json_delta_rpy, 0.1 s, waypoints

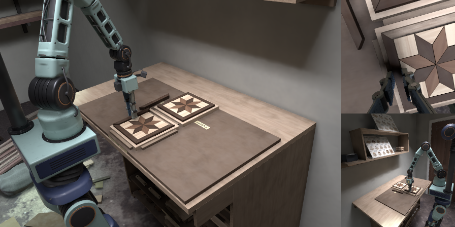R 360 128 64, 1 -1 -100, -2 -100 1, 18. Base. Camera -188 -957 736, 49 71 -50, 78 -61 -10

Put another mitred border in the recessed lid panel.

{"arm": {"position": {"x": 0.0, "y": -0.6, "z": -0.3}, "rotation": {"roll": -0.2, "pitch": -0.1, "yaw": 0.1}, "grip": 0.08}, "base": {"forward": 0.5, "left": 0.1, "turn_left": 0.0}}
